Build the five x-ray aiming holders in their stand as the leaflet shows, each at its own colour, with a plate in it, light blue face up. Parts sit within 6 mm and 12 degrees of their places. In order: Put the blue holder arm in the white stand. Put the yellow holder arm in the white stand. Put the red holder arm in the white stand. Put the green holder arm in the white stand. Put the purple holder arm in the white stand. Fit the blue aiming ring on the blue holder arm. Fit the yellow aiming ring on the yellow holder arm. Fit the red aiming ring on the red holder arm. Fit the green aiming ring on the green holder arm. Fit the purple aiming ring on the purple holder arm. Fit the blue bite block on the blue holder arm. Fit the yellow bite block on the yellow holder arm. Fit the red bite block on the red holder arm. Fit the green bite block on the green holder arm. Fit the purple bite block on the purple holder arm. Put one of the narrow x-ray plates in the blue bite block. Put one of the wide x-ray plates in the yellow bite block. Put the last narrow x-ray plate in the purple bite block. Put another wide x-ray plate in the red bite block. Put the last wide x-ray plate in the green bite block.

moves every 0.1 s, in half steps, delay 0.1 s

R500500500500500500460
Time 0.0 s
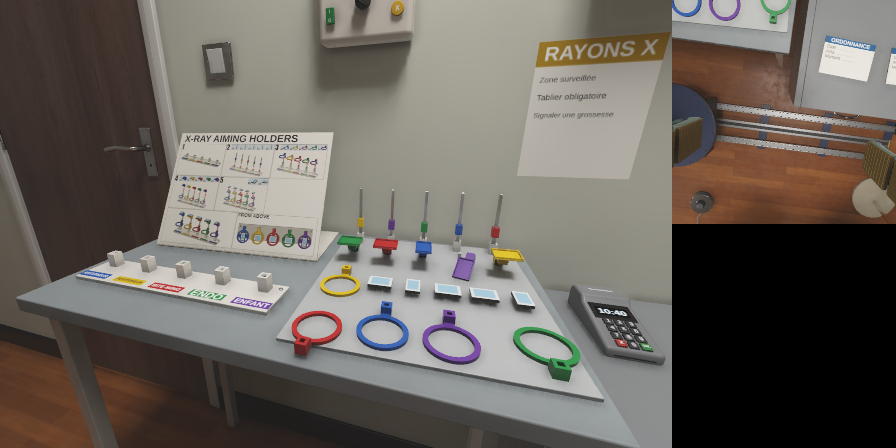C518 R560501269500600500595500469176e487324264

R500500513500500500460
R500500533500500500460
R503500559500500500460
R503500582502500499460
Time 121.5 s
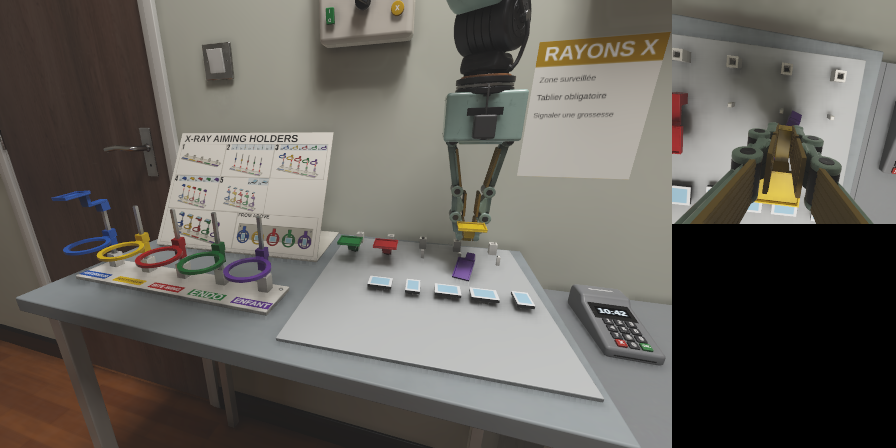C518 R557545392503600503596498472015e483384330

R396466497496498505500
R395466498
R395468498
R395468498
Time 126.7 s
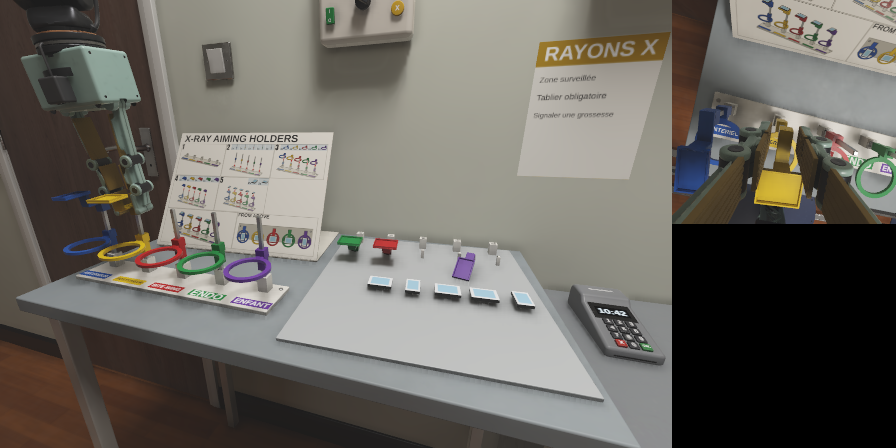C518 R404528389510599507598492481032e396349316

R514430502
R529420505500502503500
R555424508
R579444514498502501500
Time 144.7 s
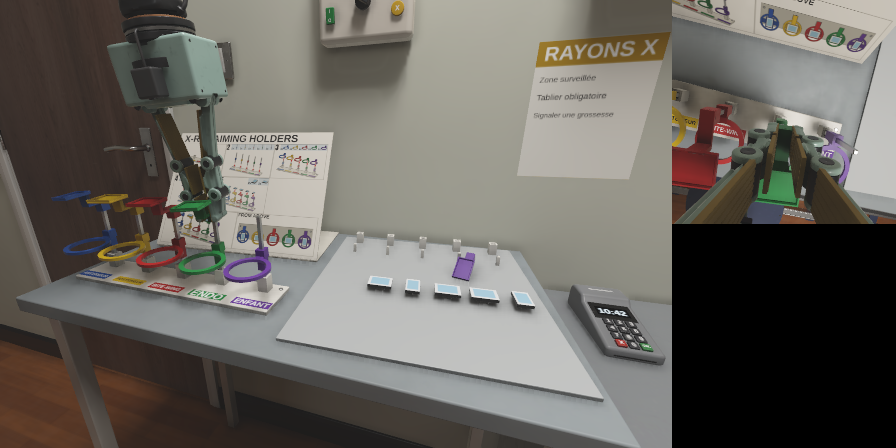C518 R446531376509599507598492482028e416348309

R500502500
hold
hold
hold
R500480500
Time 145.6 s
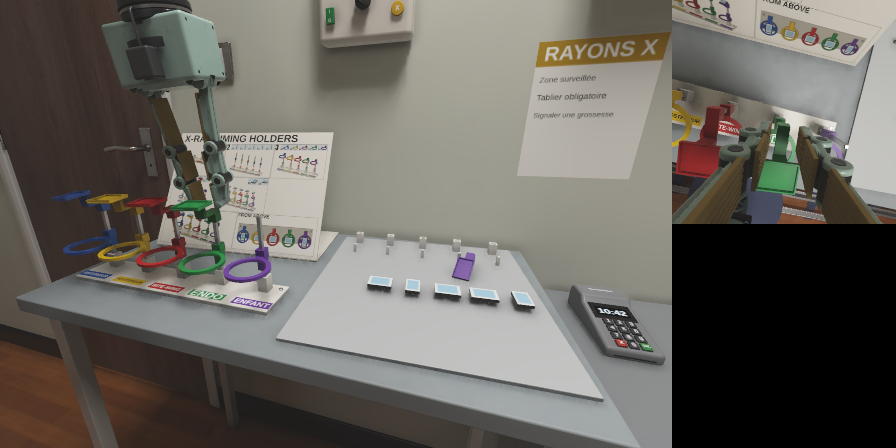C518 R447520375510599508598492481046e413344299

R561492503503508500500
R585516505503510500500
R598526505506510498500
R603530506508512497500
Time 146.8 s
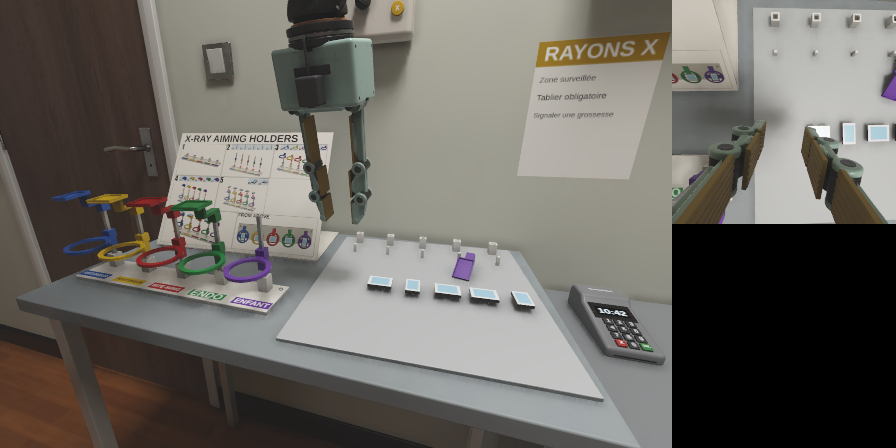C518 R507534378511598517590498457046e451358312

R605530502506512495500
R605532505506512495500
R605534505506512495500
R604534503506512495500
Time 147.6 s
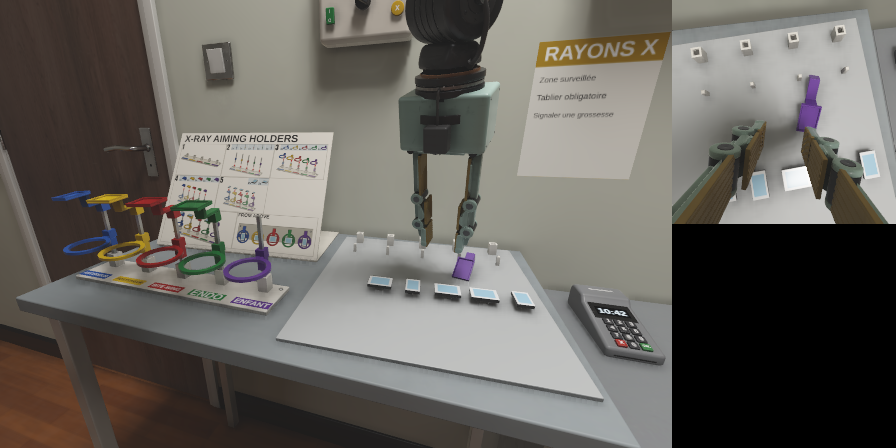C518 R550548379513596523584502445046e480375316

R534514501
R517506502
R504502499
hold
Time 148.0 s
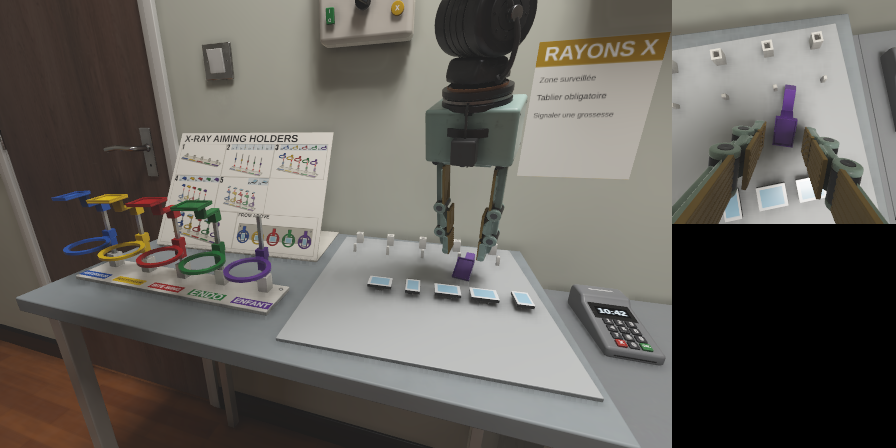C518 R557550380515596524583501444046e483377317

hold
R501518504
R505536509
R509544511
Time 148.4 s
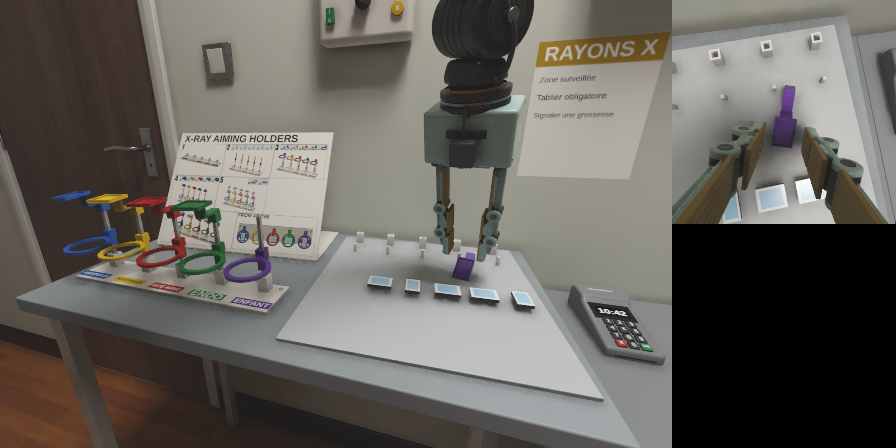C518 R557554381516596524583500444046e485379319

R506538508500502500500
R505528506
R505520506
hold
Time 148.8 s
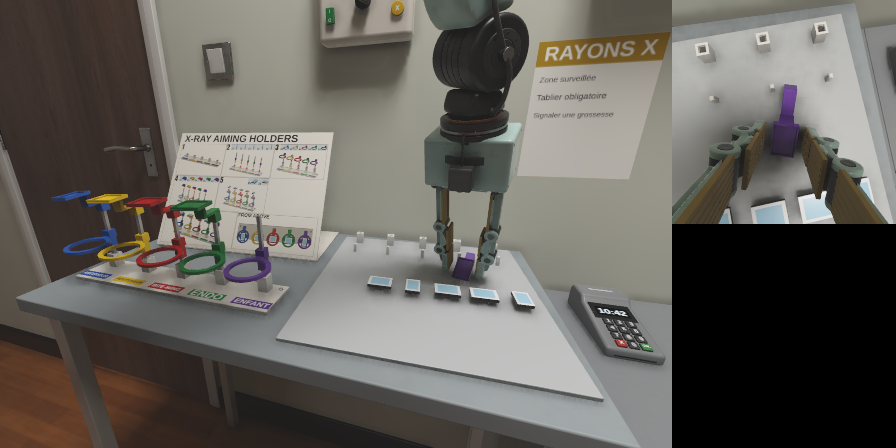C518 R559560382516596523582500443046e489384322

hold
R497500500
R498500501500500500460
R500500500500500500460
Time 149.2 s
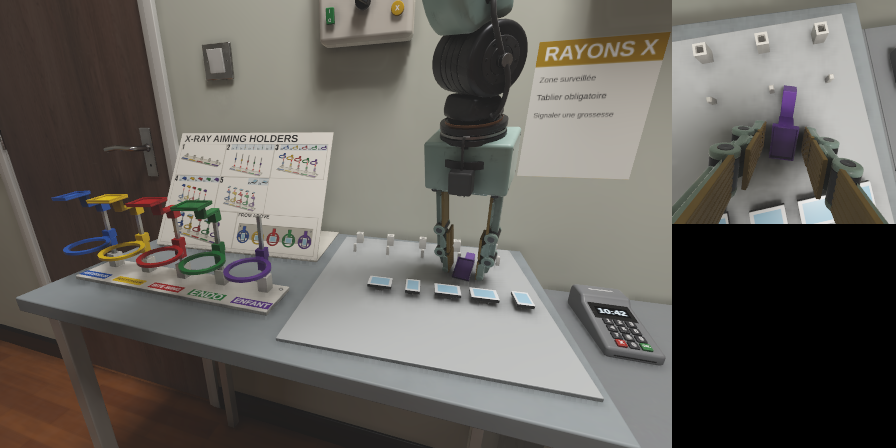C518 R558561382516596524582500443046e489384322

R500500500500500500460
R500500500500500500461
hold
hold
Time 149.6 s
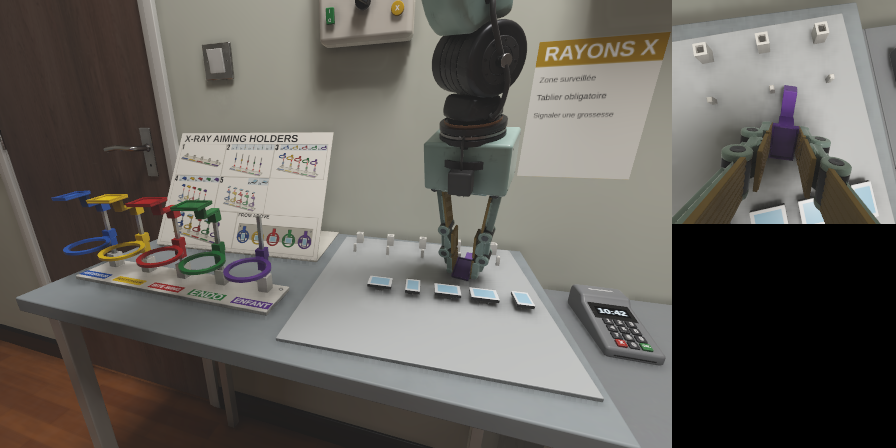C518 R558561382516596524582500443029e489384322

hold
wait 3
R496486498
R489472493
R470460480496498501500
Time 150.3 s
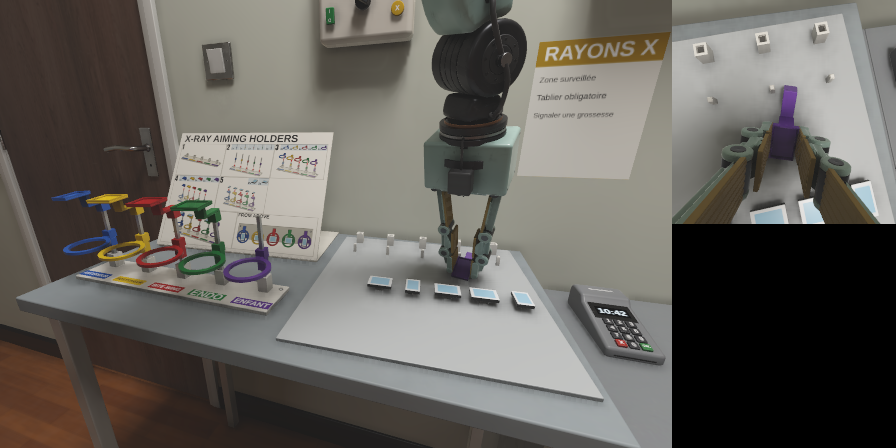C518 R557558382516596524582500443029e487382321

R450458471492494503500
R431452463488494504500
R418448460485492507500
R411446460483492508500
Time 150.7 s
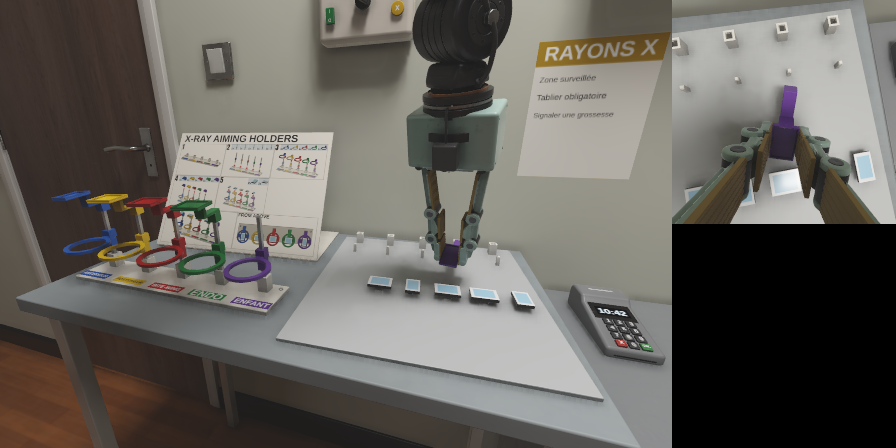C518 R546549375515597520584498446029e475371316

R409446461483490508500
R406448467481490508500
R404450468479490509500
R404454471479490512500
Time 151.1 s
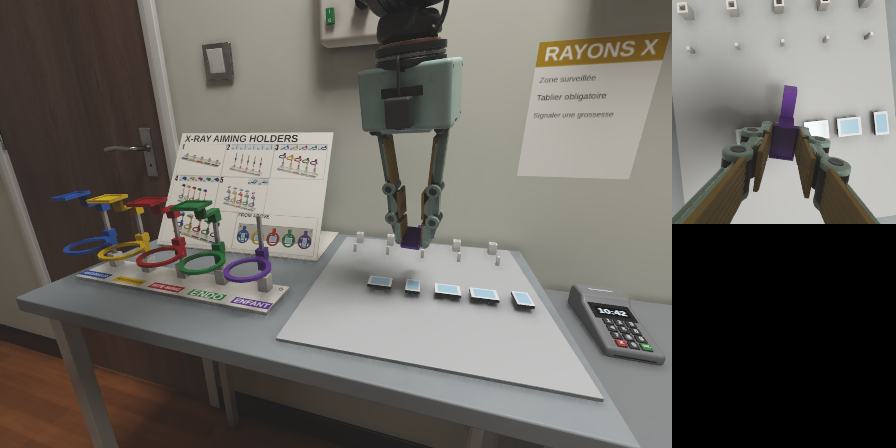C518 R525537368511599510588495453029e458360311

R404454474479488512500
R402456475480488513500
R400456476480488513500
R400458479478488514500
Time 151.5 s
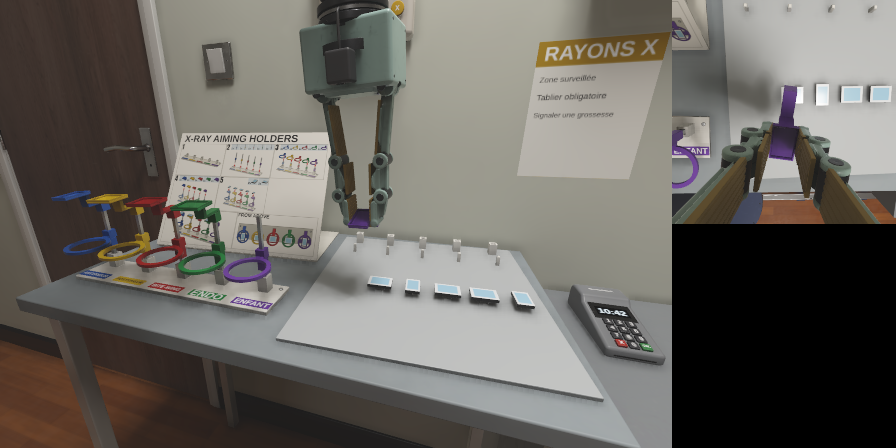C518 R504527362505600497592494461029e444353307

R398460480478488514500
R395464483478490514500
R396468490481490515500
R404482501484490515500
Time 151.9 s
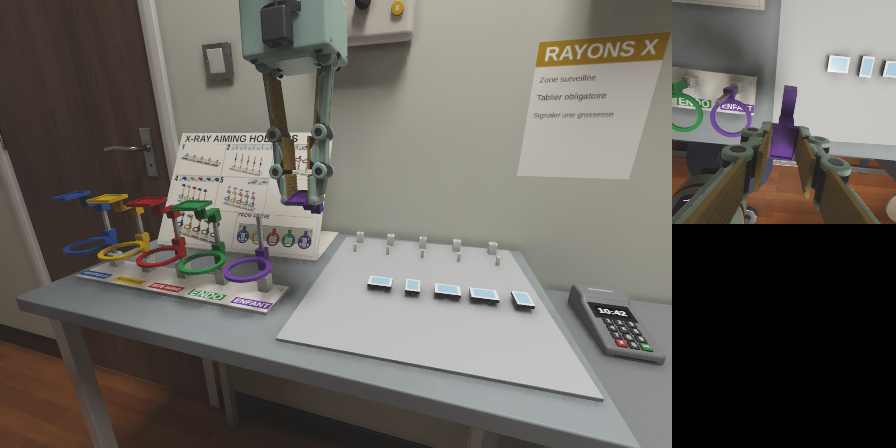C518 R481518358500599483595495470029e432350306

R421496509487494513500
R444506513491496512500
R465508514495498509500
R485506509
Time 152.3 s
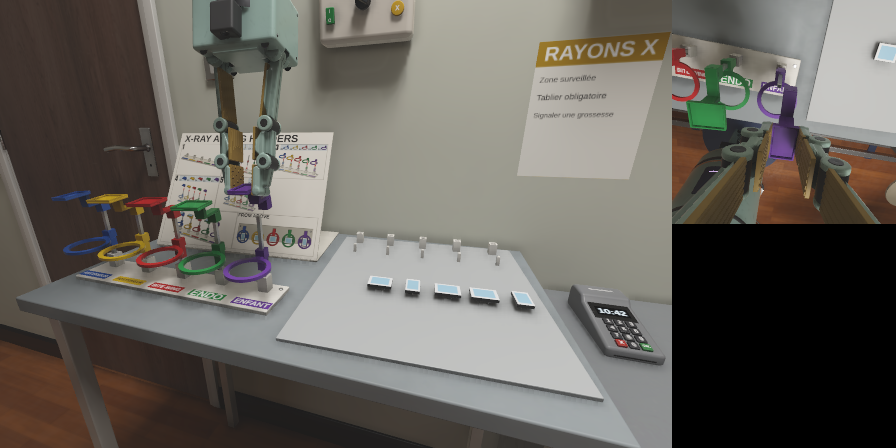C518 R465517360495597475597499476029e428351311

hold
hold
hold
R500508500502500499500
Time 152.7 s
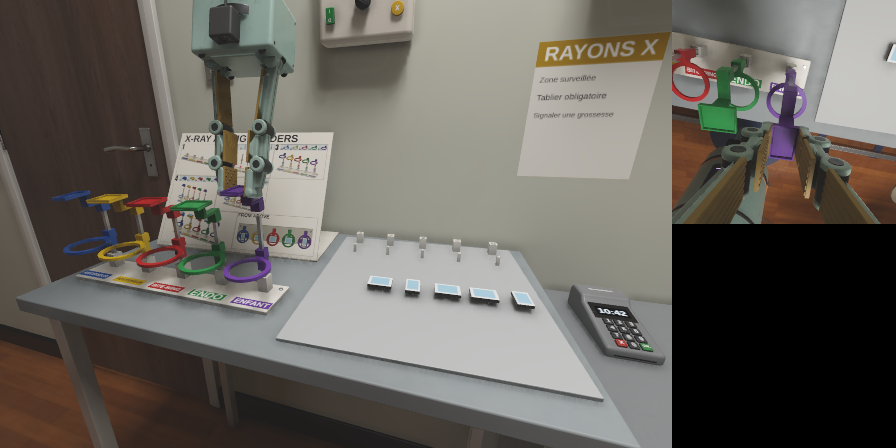C518 R465518360493597475597501476029e429351312

R502516499502498499500
R502518499
R499516498
R498514501503498498500
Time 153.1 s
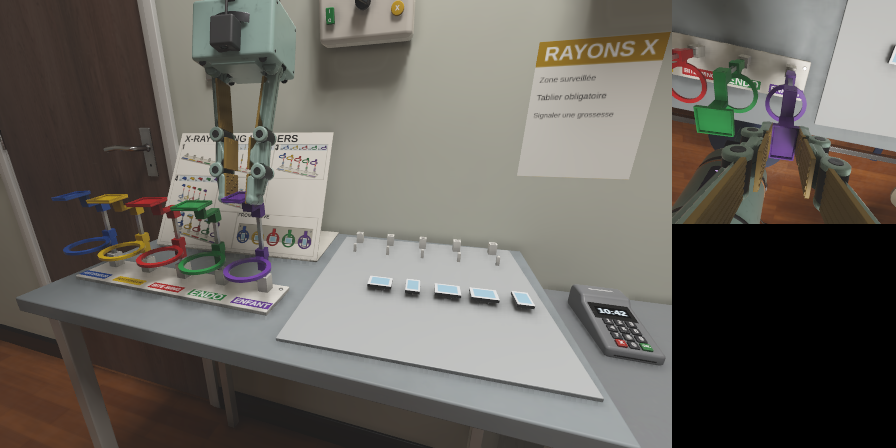C518 R465521360494597475597500476029e430352313

R500514500504494495500
R499512498504492495500
R500512500504492492500
R499508498504494489500
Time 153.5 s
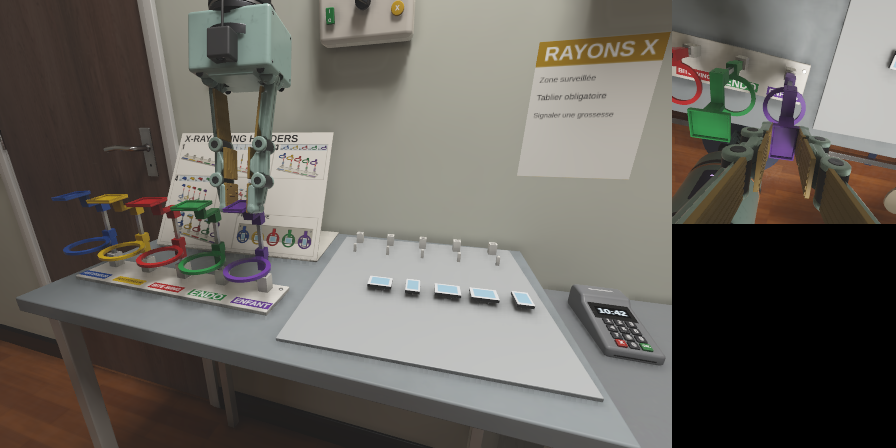C518 R465524360499597477598497481029e429352314

R496506498504498489500
R497504500502500493500
R500502500
hold
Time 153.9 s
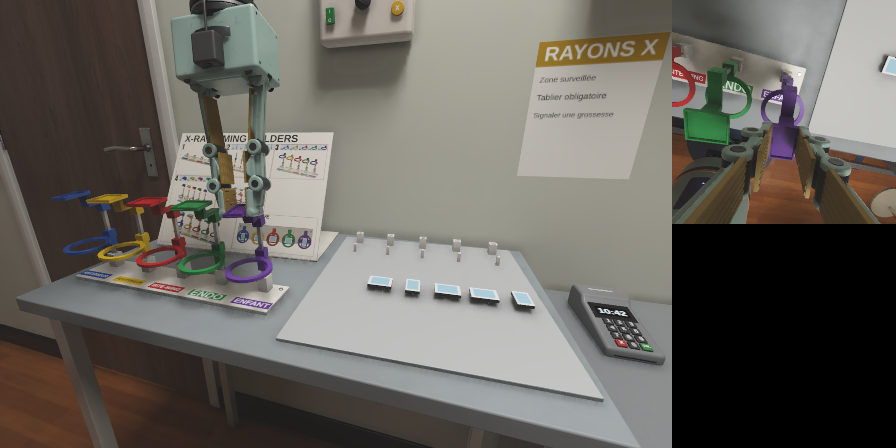C518 R464525360504598479598492482029e426351312

hold
R500502500500500500517
hold
hold
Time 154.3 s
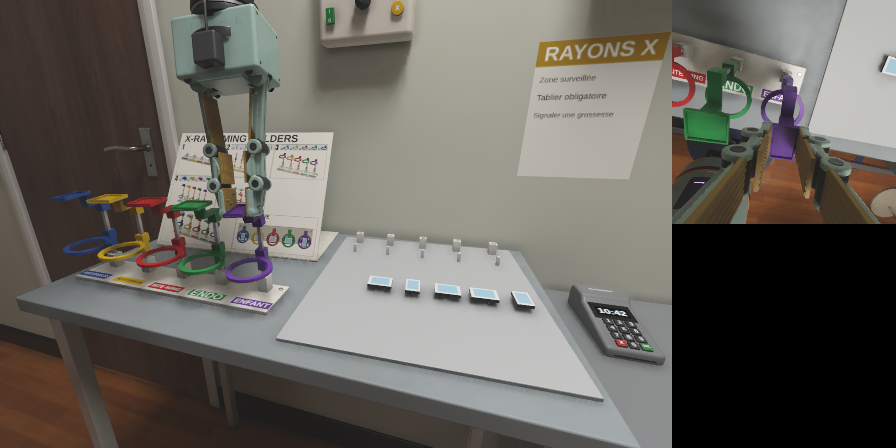C518 R464525360504598479598492482029e426351312

hold
hold
hold
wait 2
R500480500
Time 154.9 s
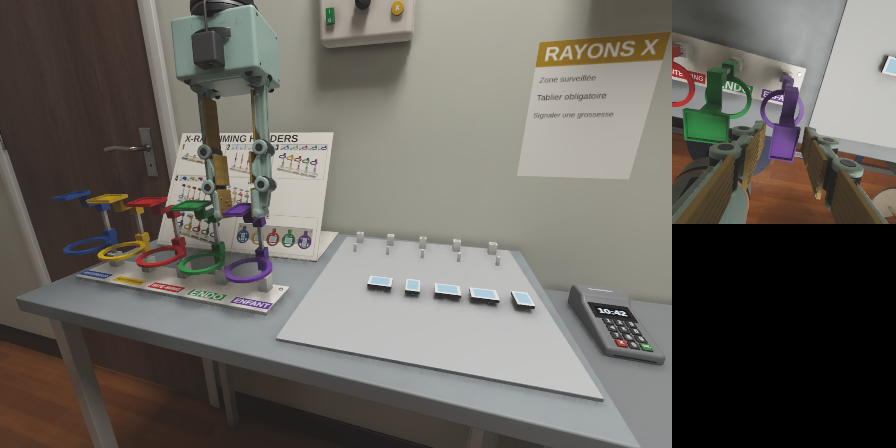C518 R464525360504598479598492482046e426351312

R501460502500500500489
R503446500
R510444500
R526462498500500500500
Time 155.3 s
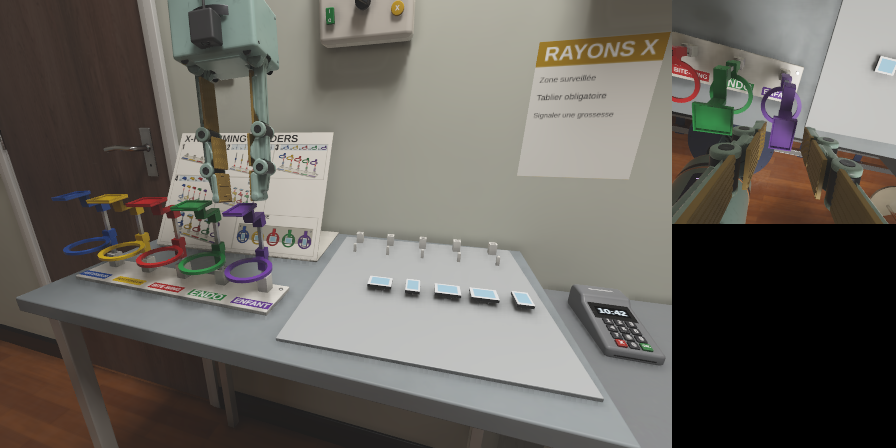C518 R465516360504598479598492482035e423347305

R547488499503502500500
R572516498503502500500
R588532495504502499500
R596538496506502501500
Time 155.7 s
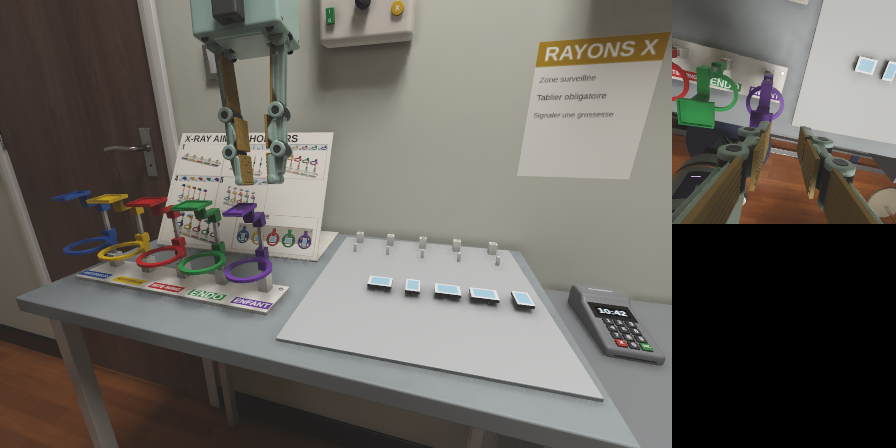C518 R477515359503598482598494481035e430349306

R598538495506502498500
R598538495508502497500
R597538498508502497500
R599538497506502495500
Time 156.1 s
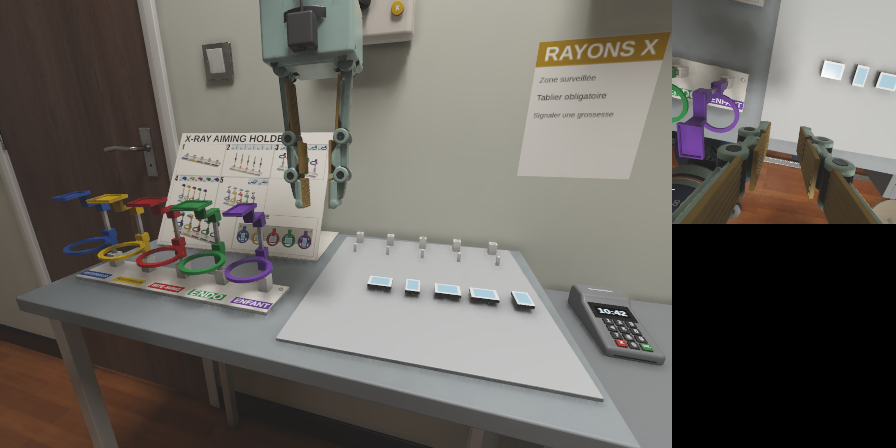C518 R501524358500599487598497478035e446355310

R599538497506502495500
R598538495506502495500
R599538497508502497500
R597538498508502497500
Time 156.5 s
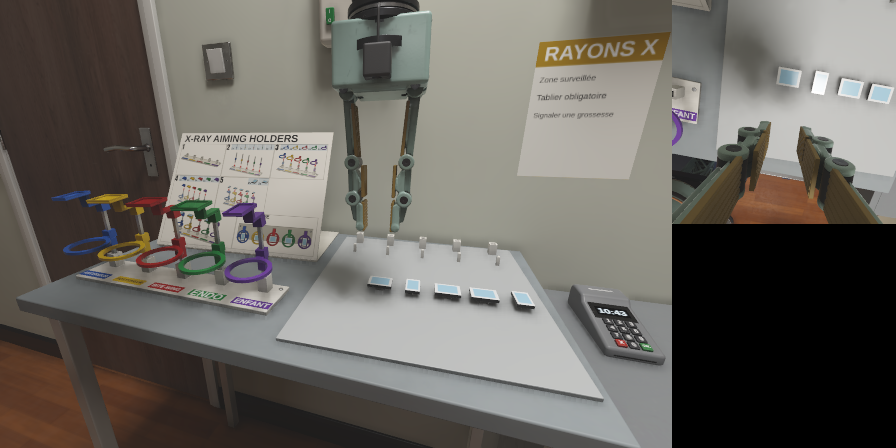C518 R522533357499600491597499476035e462363312

R599538497506502495500
R599540497506500495500
R598538495508502497500
R598538495508502497500
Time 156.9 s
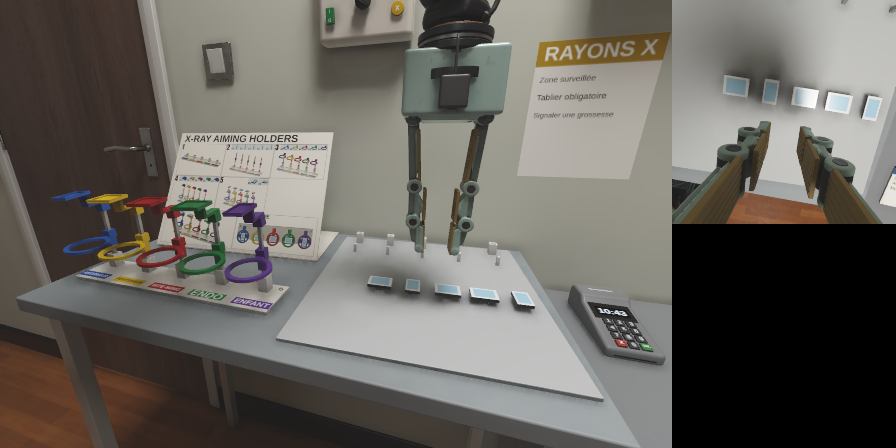C518 R541540356498600495597501475035e478372313

R596540496506502495500
R587536498
R576530497504500495500
R564526498504500495500
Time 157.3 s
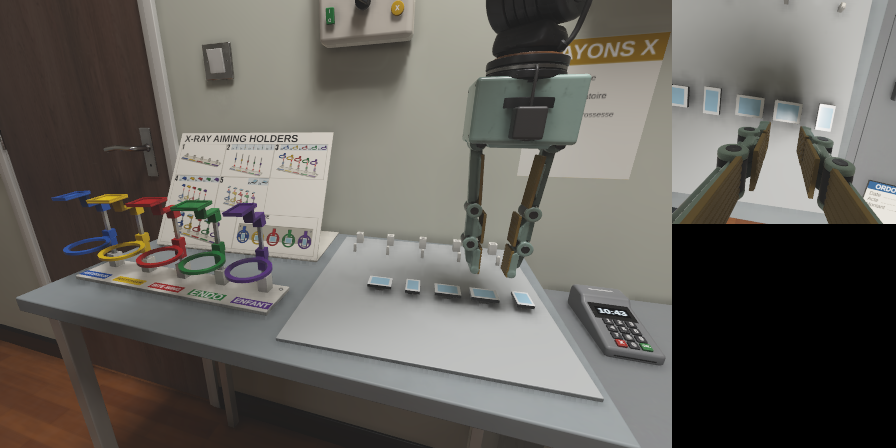C518 R561548356498600498597502474035e492382313

R550522499
R533514500
R520508500502500496500
R510502500
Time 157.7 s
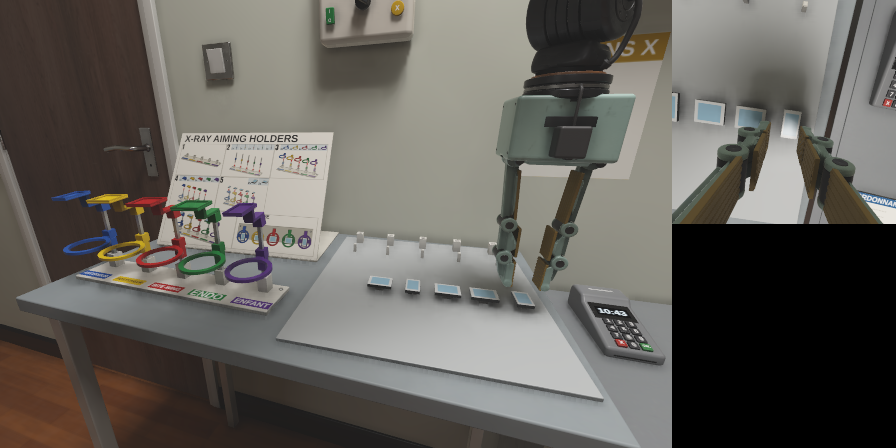C518 R571552355498600500597501474035e498387313

hold
hold
hold
R498514501
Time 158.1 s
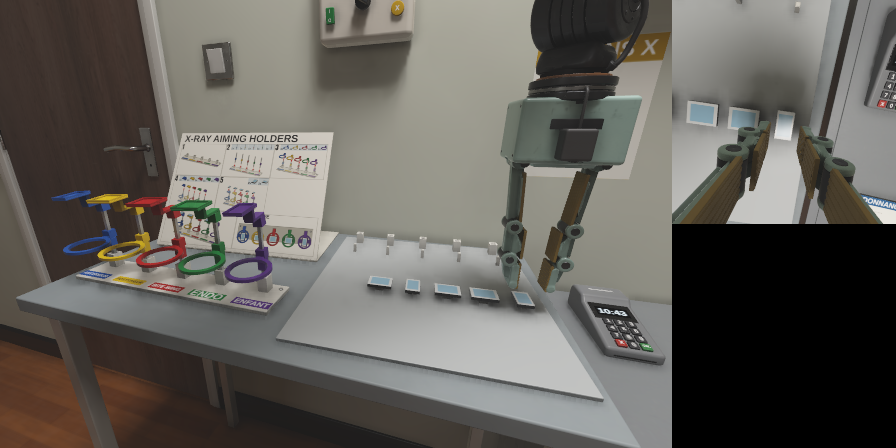C518 R572552355500600500597500474035e498386313

R498526501
R498532501500502500500
R500526500
R500520500
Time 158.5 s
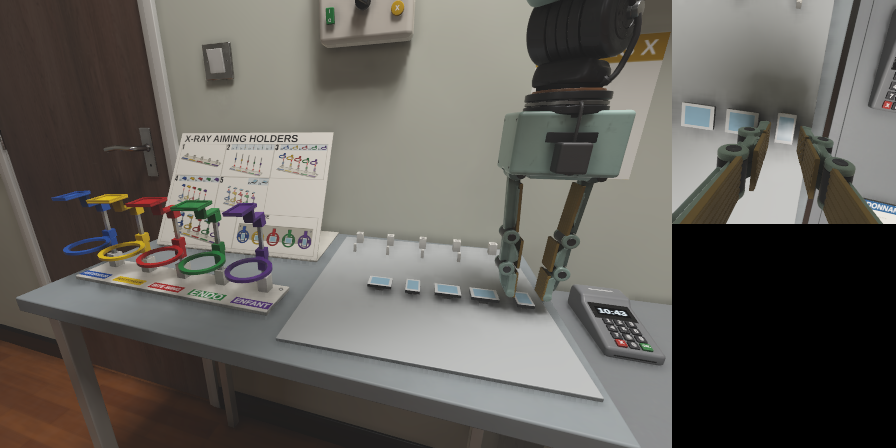C518 R571558355499600500596501473035e500389315

R500512500
R500504500
hold
hold
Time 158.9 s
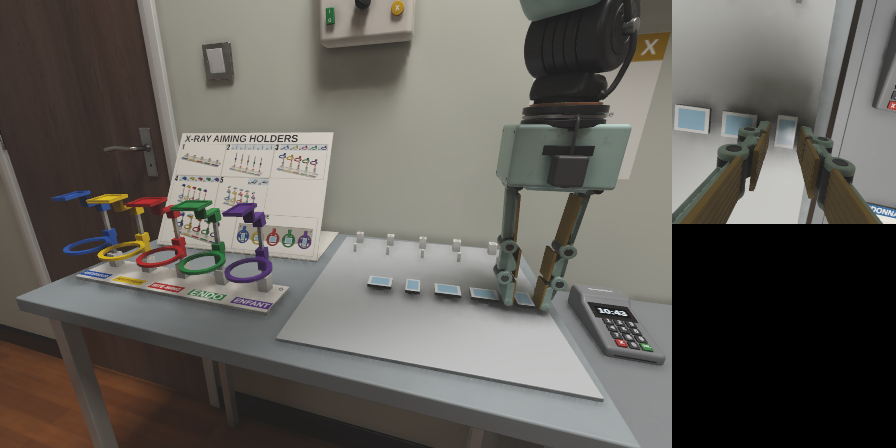C518 R571560355500600500596500473035e501390315

R500500500500500500465
hold
hold
hold
hold
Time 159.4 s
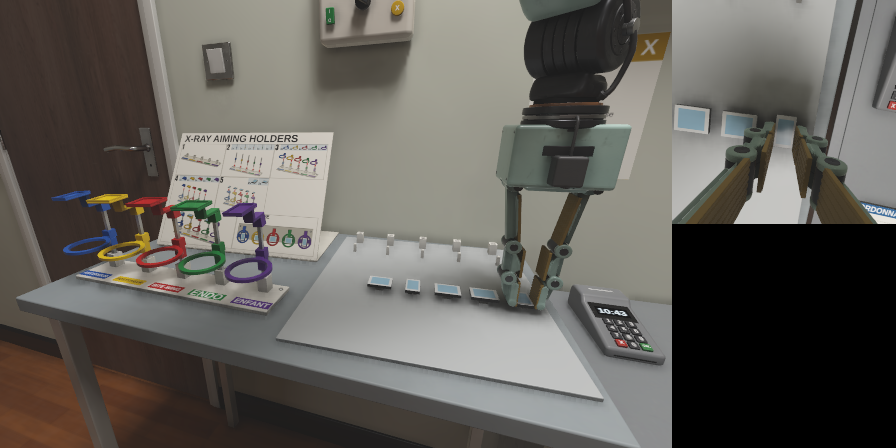C518 R571560355500600500596501473023e501390315

hold
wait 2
R501496502
R501486502e499486498
R500472500e500472500
